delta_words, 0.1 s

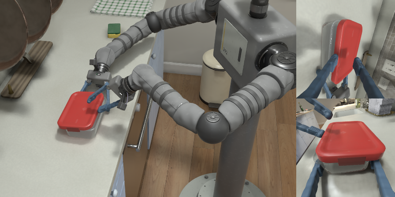R -240 1148 1288, -17 34 -93, -98 -1 18, 121. L -206 1066 1208, -75 64 15, -63 -76 13, 42. Camera 1171, 0 65 76, 100 1 0

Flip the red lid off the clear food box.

R right 2 down 7 near 1 tipaway 1 tipleft 1 close 21 L left 17 up 1 away 4
